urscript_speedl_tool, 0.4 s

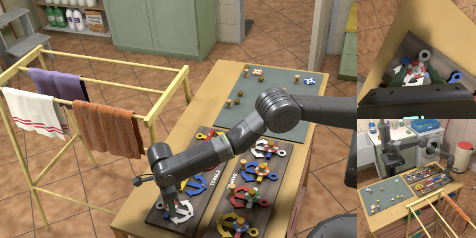R -151 1060 836, 0 100 1, -25 0 97, 58. Base. Camera 1109, -7 64 77, 99 12 0

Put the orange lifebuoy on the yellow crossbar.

speedl(in_tool([-0.012, 0.012, -0.073, 0.00, 0.00, 0.00]), a=5)
rq_move(120)
set_base([0.000, 0.000, 0.000])
